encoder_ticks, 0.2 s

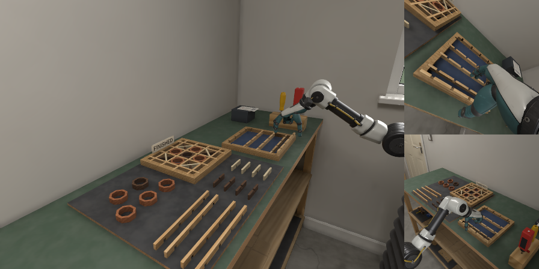R joints 24 9 100 2 -86 7, 543 -298 85, 0 -3 -100, 99 -13 0, 89, tips 15 -4 124, 24 98 125, 6 101 125, -10 40 66, -21 39 59. Torso joints 396. Base. Camera 404 755 469, 45 -82 -36, -88 -47 -2
2316,2148,3182,2076,1071,2126,89,15,-4,124,24,98,125,6,101,125,-10,40,66,-21,39,59,396,0,0,2048

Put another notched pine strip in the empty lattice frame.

2317,2122,3175,2025,1072,2093,67,15,8,125,24,85,126,6,89,125,-10,40,66,-21,40,59,396,0,0,2048
